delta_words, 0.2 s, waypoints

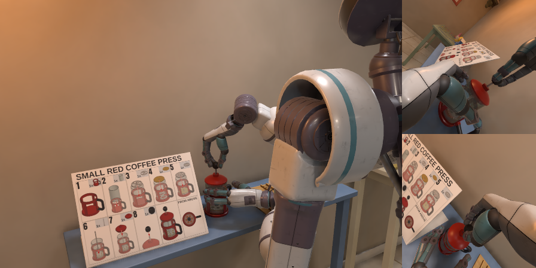R 42 488 1205, -1 100 -1, -78 0 62, 17, tips 21 37 153, 34 74 155, 9 76 153. L 64 588 1181, -57 12 81, 82 -1 57, 118, tips 21 11 153, 30 -127 154, 6 -127 154. Base. Camera 699, -1 29 96, 100 3 0

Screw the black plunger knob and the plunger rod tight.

R left 1 down 3 cw 20 close 15t503527490i497485495m500488495 L left 11 down 3 away 15 tipaway 0 open 1t500500500i500500500m500500500 B500500500
